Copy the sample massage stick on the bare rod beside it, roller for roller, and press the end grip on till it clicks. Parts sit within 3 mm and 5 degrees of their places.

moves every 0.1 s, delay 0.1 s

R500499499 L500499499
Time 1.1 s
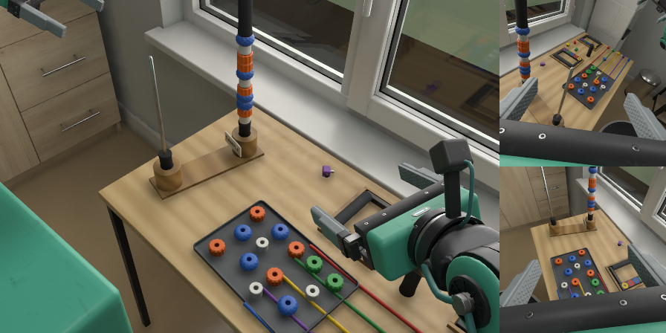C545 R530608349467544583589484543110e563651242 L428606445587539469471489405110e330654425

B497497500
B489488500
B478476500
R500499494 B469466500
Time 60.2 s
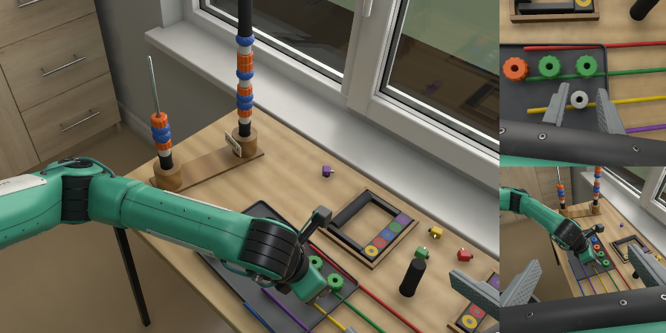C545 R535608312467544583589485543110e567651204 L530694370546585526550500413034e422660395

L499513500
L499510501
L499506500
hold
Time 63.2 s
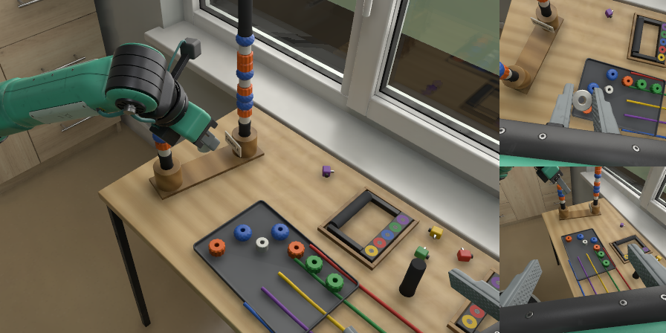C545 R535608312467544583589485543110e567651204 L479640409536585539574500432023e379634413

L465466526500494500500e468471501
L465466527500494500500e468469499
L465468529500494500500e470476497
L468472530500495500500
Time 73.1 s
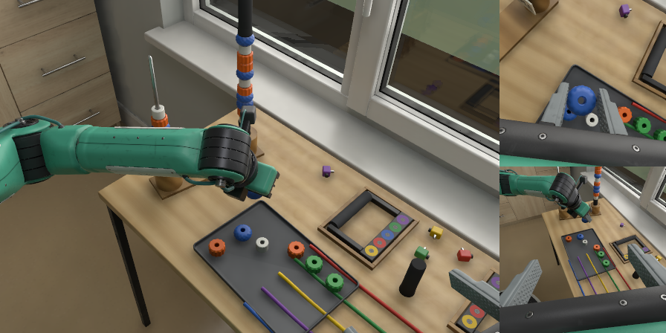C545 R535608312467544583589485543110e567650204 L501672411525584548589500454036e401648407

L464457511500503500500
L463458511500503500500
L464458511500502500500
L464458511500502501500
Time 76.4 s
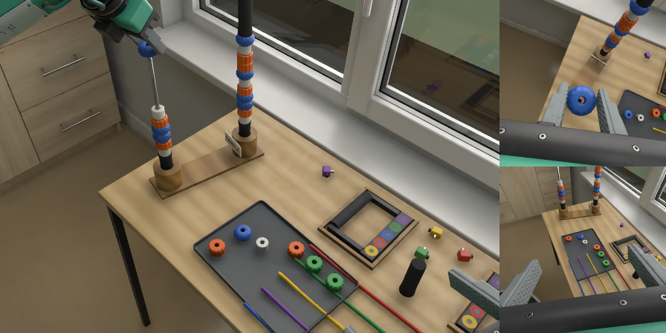C545 R535608312467544583589485543110e567650204 L456618442530585544583500444036e358617412

L500518499
L500530499
L499542499
L499546499
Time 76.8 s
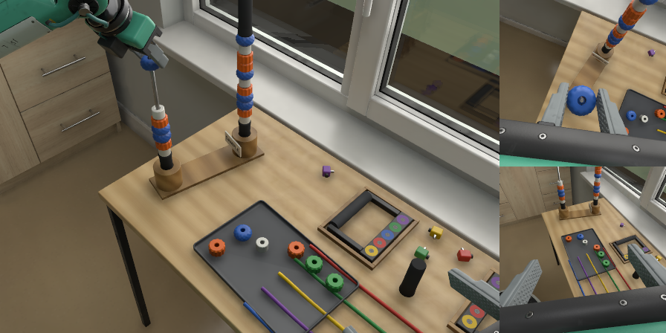C545 R535608312467544583589485543110e567650204 L456627442530585544583500444036e356620411

L500542498
L499531498
L499519499500500500515
L500509499
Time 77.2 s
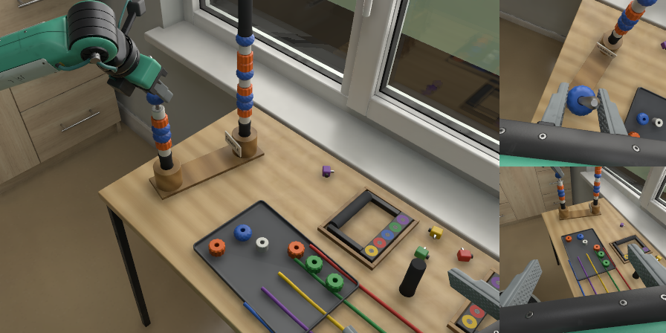C545 R535608312467544583589485543110e567650204 L456645442530585544583500444036e351626408

hold
hold
hold
hold
L495496493
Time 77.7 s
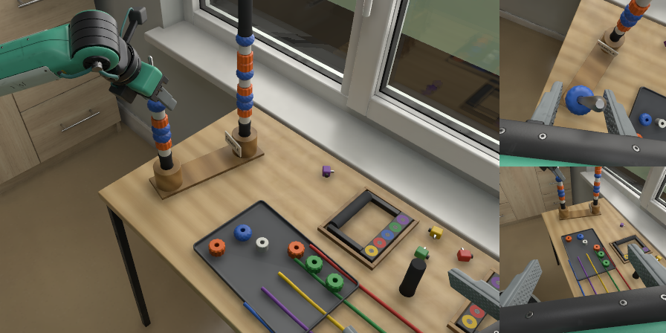C545 R535608312467544583589485543110e567650204 L456647442530585544583500444051e350627408

L490493486
L485490475
L484491466500499500491
L495504462500497500500
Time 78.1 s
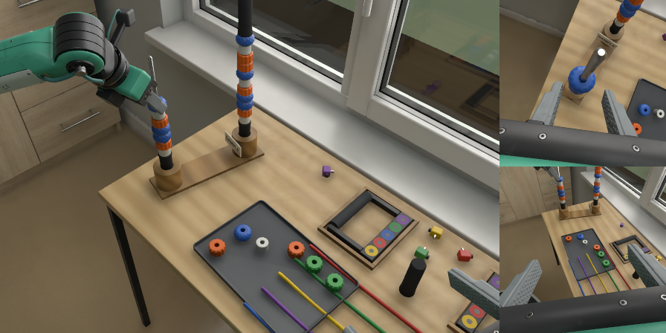C545 R534608312467544583589485543110e567650204 L452644434530585544583500444051e347625407

L511520462499495500500e516510505
L523530467499495501500e530518509
L527533471499495501500e536522509
L528535473499495501500
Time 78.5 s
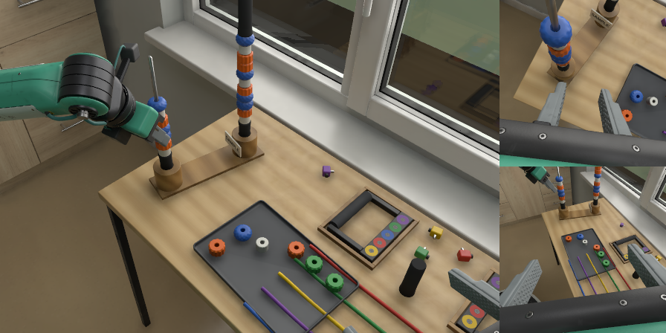C545 R535608312467544583589485543110e567650204 L457654419526585546587500450042e351629408

L529535475500495500500
L529535475500494500500
L529536475499494500500
L529536476499495500500
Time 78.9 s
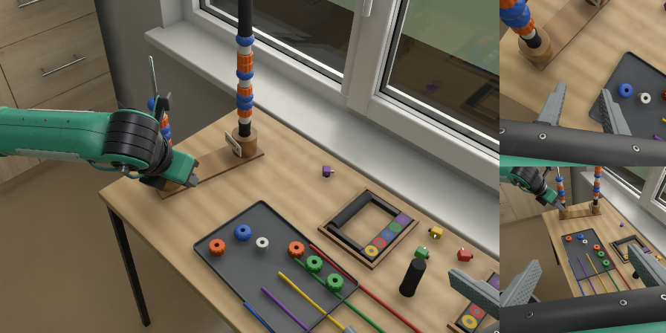C545 R535608312467544583589485543110e567650204 L470669408522585547591500458042e368640410

L527536477500495501500
L524536479500496500500e532511497
L520535482500497500500e525507497
L512527489500497500500e516509496
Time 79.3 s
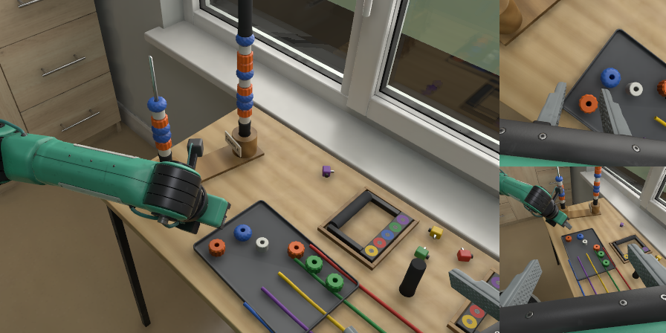C545 R535608312467544583589485543110e567650204 L482685399518586548593500464042e384650408

L506519493
L501509497
L499502499
hold
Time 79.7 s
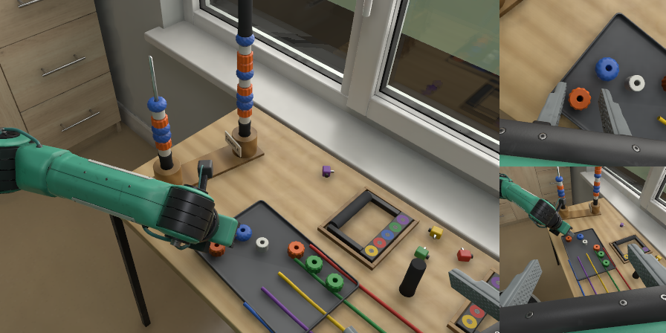C545 R535608312467544583589485543110e567650204 L484692396517586548594500466042e389653406

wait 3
L499499501
hold
hold
L499499500
hold
L499500500
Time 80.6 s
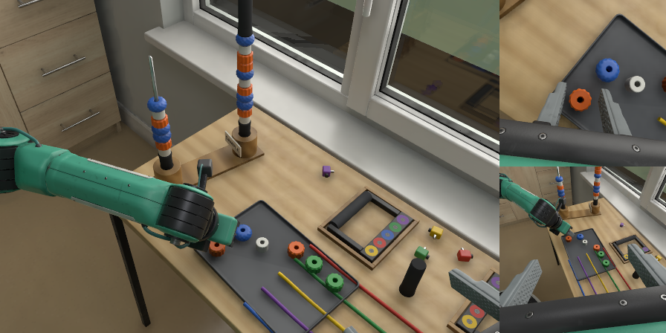C545 R535608312467544583589485543110e567650204 L484692396517586548594500466042e389653406

L499504499
L499510499
L500513499
L500514499
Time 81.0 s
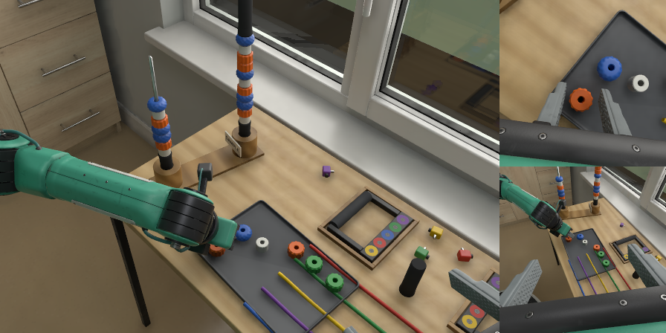C545 R535608312467544583589485543110e567650204 L484695396517586548594500466042e389654406

L499513500
L499511500
L499506500
hold
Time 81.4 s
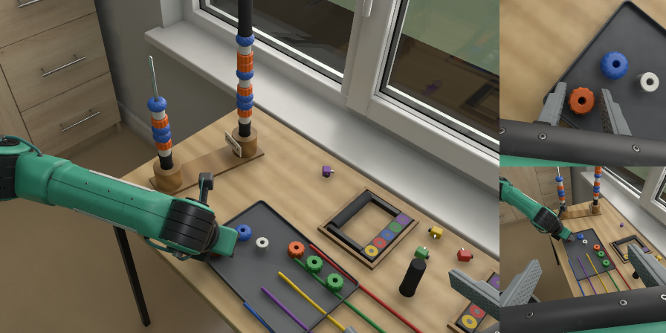C545 R535608312467544583589485543110e567650204 L484701396517586548594500466042e388656405

hold
L499499499499500500460
L499499499499500500460
L499499500500500500467
hold
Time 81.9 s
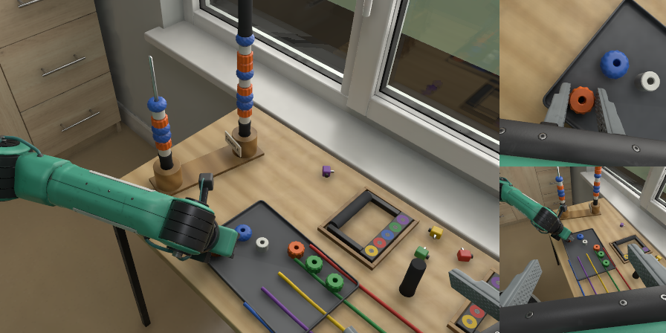C545 R535608312467544583589485543110e567650204 L484701396517586548594500466032e388656405

hold
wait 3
L499491500
L499480500
L496467504500501500500
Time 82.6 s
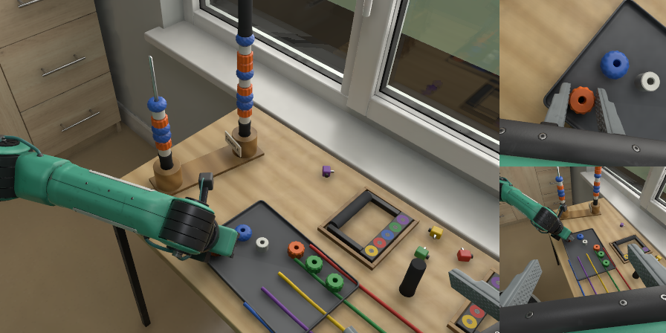C545 R535608312467544583589485543110e567650204 L484700396517586548594500466032e388656405

L492457508500502500500
L487452512500503499500
L483450516500504500500
L481450518500504500500
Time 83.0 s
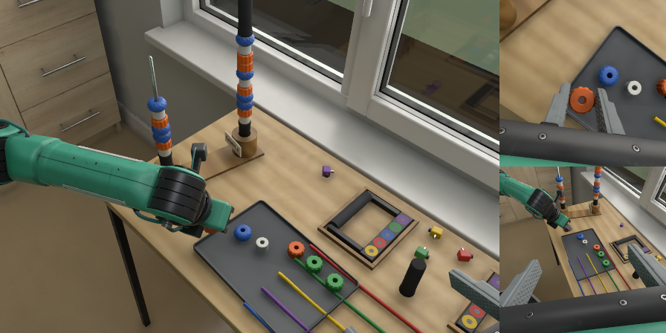C545 R535608312467544583589485543110e567650204 L481683399519586547593500463032e385648408

L481451519500504500500e479470509
L480452519500504500500e476470508
L480451519500505500500
L480451519500505500500
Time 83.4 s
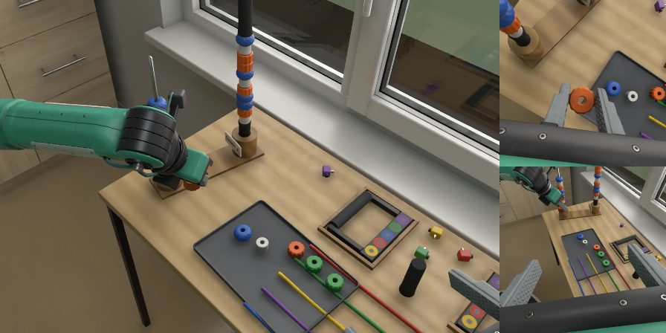C545 R535608312467544583589485543110e567651204 L473662408522586546590500457031e375636412

L480452520500504500500
L480452520500504500500
L480452520500504500500
L479453520500504499500
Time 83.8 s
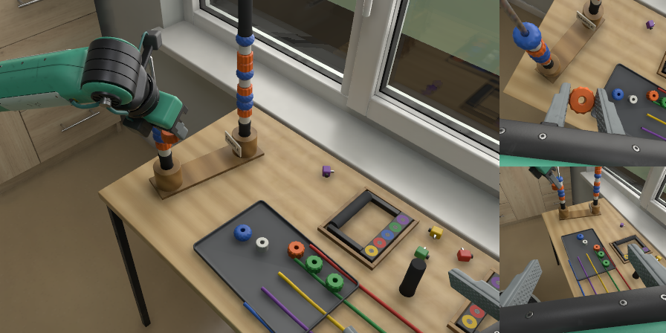C545 R535608312467544583589485543110e567651204 L465641417525586544587500451031e365625413

L479454523500504499500
L479459526500504500500
L480466527500503500500
L485477523501502500500
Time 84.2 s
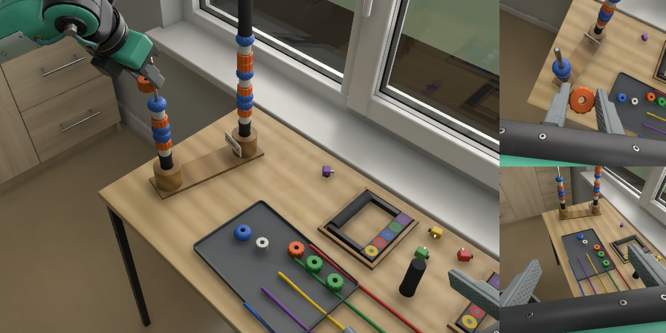C545 R535608312467544583589485543110e567651204 L456622427528586542584499446031e358617412

L490487518
L495495510
hold
hold
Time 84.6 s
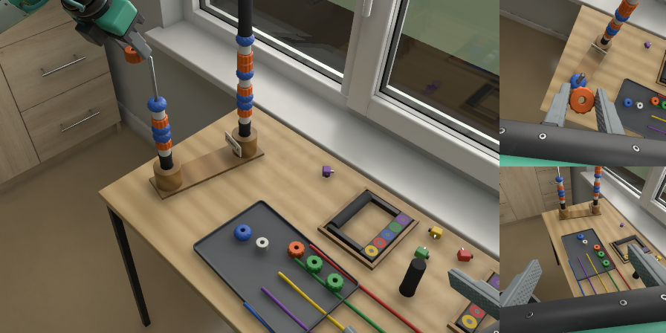C545 R535608312467544583589485543110e567651204 L451615435529586542583500444031e354614411

hold
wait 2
L500500498
hold
hold
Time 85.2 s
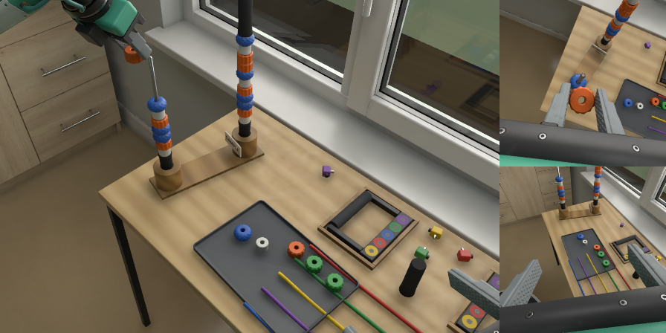C545 R535608312467544583589485543110e567650204 L451615435529586542583500444031e354614411

hold
L503499505
L507500512
L510501516
L509501515
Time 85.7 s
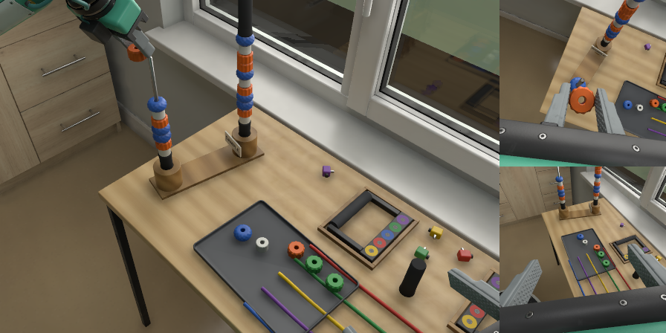C545 R534608312467544583589485543110e567650204 L453616437528586542583500444031e356615412

L506502510
L503504504
L500505501
L499506500
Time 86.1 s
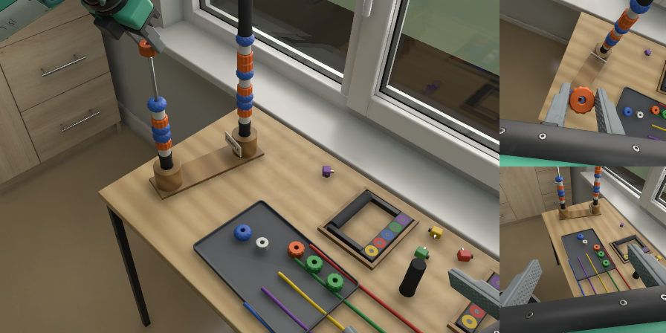C545 R535608312467544583589485543110e567650204 L456617442528586542583500444031e359616413

L499509499e497501499
L499514499e495502498
L499524499
L499534498
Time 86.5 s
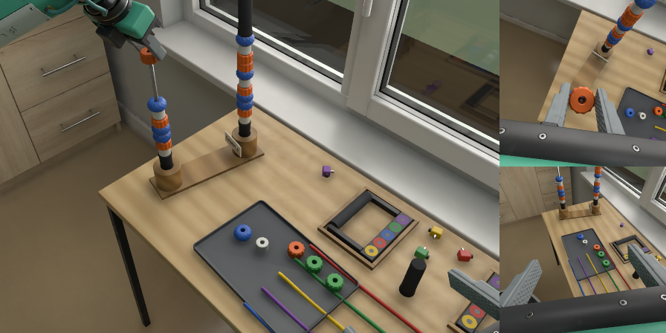C545 R535608312467544583589485543110e568651204 L456622442528586542583500444031e357616412

L499538498
L500536499
L500527499
L499517499500500500514
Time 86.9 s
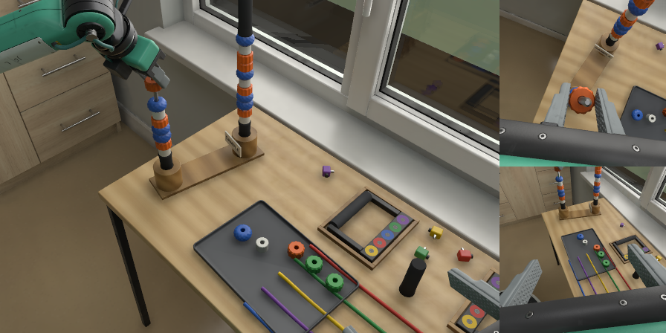C545 R535608312467544583589485543110e567650204 L456637442529586542583500444031e353622410

L499507499500500500513
hold
hold
hold
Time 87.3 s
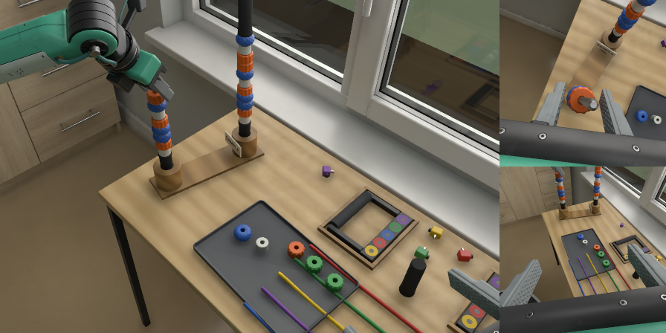C545 R535608312467544583589485543110e567650204 L456642442529586542583500444044e351623409

L499499499
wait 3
L495496493
L490493484
L486490472500499500500
L488491463500498500503
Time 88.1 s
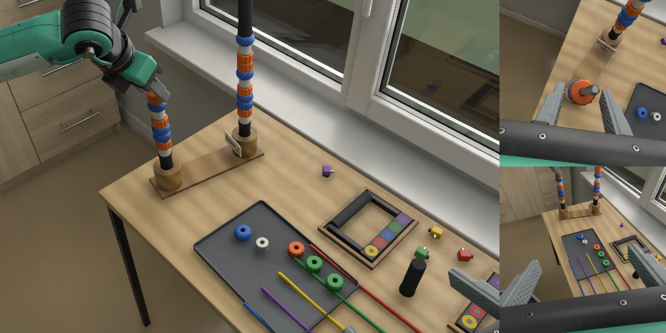C545 R535608313467544583589485543110e567650204 L454641439529586542583500444044e349622408

L506503462500495500500
L526518467500492500496
L540527474500491501500e550518515
L543528478500491501500
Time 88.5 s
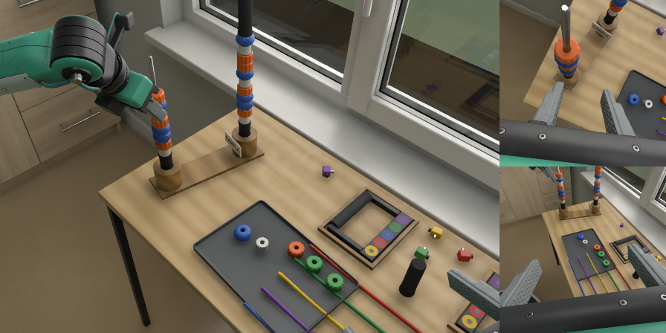C545 R534608312467544583589484543110e567650204 L456642424526586545587499450042e354624410

L543527480500491500500
L542528480500492500500
L542528481501492500500e553513501
L543528481501491499500e552504500
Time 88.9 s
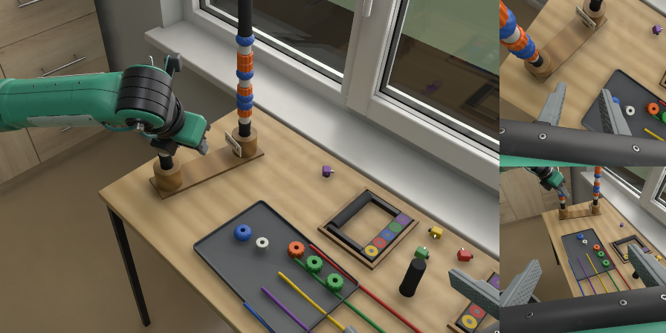C545 R535608312467544583589485543110e568650205 L475655415519586548593500462042e378633414

L543527481500491499500e552496499
L543527480500491500500e553494497
L542526481501492500500e553494494
L542527481500492499500e552492491
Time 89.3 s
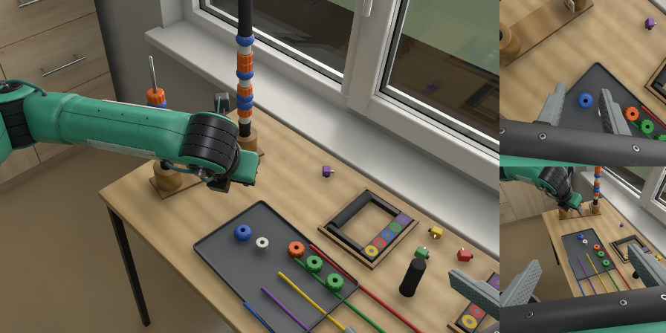C545 R535608312467544583589485543110e567650204 L494667407513585551597500475042e401632413

L541528481500492499500e551500486
L540529482500492500500e549511480
L536531483500492500500
L531531485500493499500
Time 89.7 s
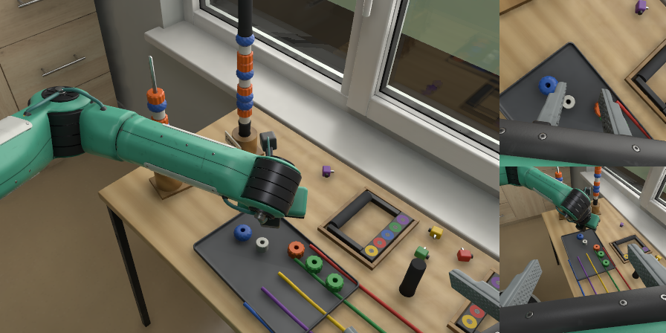C545 R535608312467544583589485543110e567650204 L513680399506585553599501488042e423633407

L521527490500496499500
L510520495
L503510498500500499500
hold
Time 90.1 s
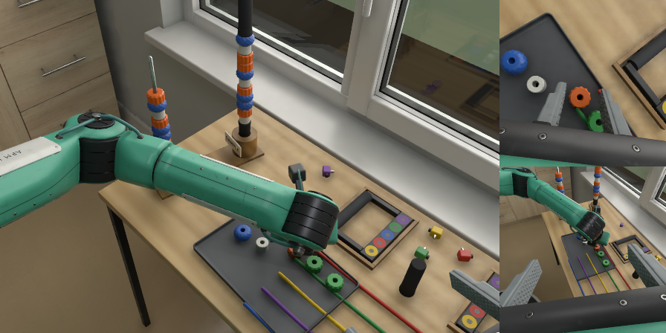C545 R535608312467544583589485543110e567650204 L523692394502585553600500495042e434639400

L499499499500500500500
hold
L498500500
L498504502
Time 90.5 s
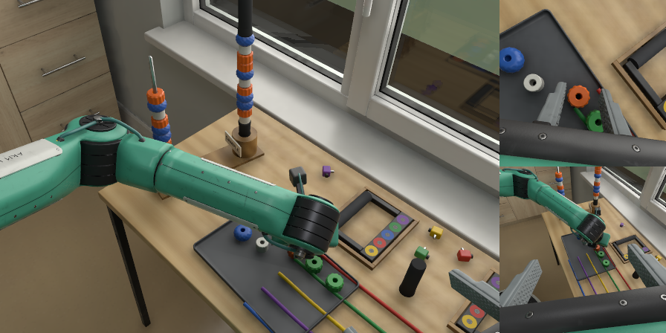C545 R535608312467544583589485543110e567650204 L523692394503585553600500495042e435639399

L497509503
L498513502
L499514501
L499513500
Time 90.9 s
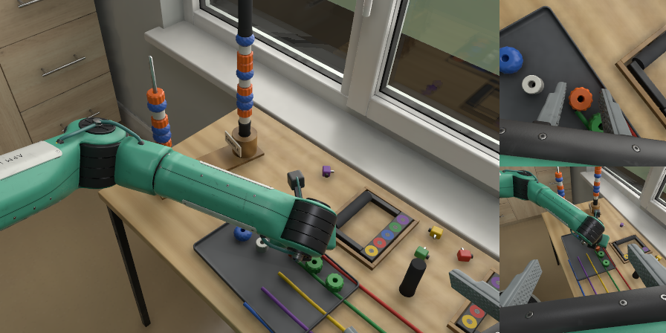C545 R535608312467544583589485543110e567650204 L523696395502585553600500495042e434641399

L498510500
L499506500
hold
hold
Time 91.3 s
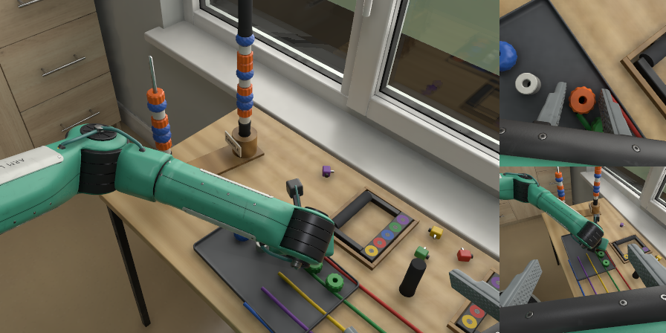C545 R535608312467544583589485543110e567650204 L523701395503585553600500495042e434643398

L499498499500500500460
L499499500500500500460
L499499500500500500468
hold
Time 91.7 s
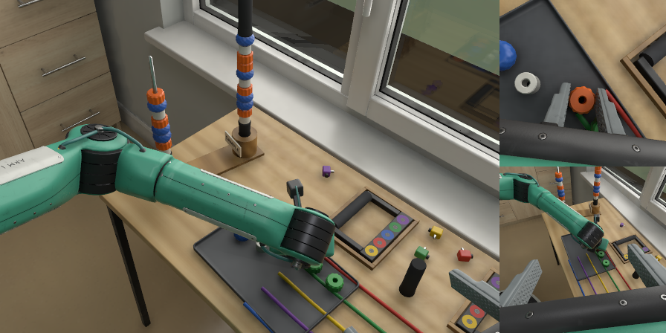C545 R535608312467544583589485543110e567650204 L523701395503585553600500495032e434643398

hold
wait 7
L498490500
L497481501
L492469504500502499500
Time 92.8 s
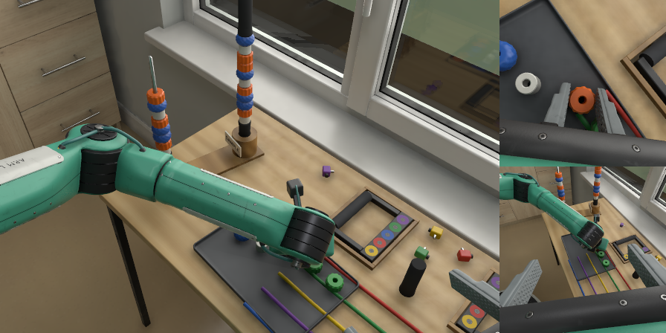C545 R535608312467544583589485543110e567650204 L523700395502585553600500495032e434643399

L485460507500503500500
L477456511500505500500
L470458513500506500500
L466460515500507500500
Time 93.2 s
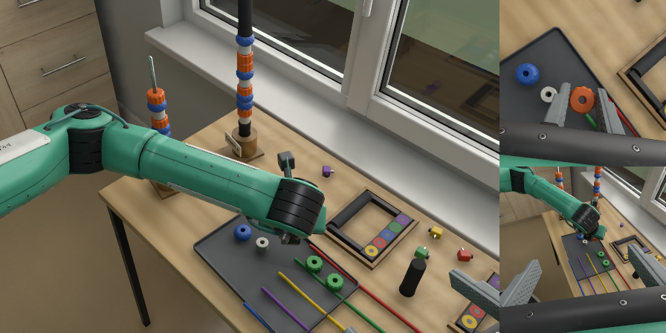C545 R535608312467544583589485543110e567650204 L517684398505585553599500490032e427635405

L465461516500508500500
L464462516500508500500
L464462516500507500500
L464462516500507500500e459477511
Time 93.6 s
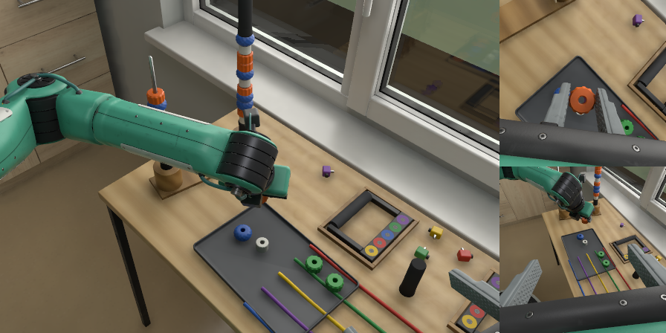C545 R535608312467544583589485543110e567650204 L502668405512585552598500478032e410627413

L464462516500508500500e456476509
L464461516500508500500
L464462516500508500500
L465462516500508500500
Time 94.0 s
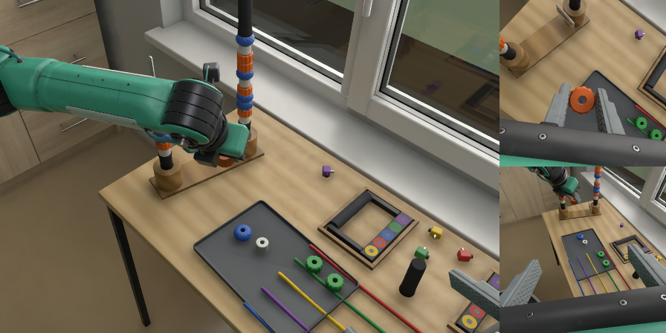C545 R535608312467544583589485543110e567651204 L487651412518584550594499467032e390617417

L465462515500508500500
L464462515500507500500
L464463516500507500500
L465463518500507500500
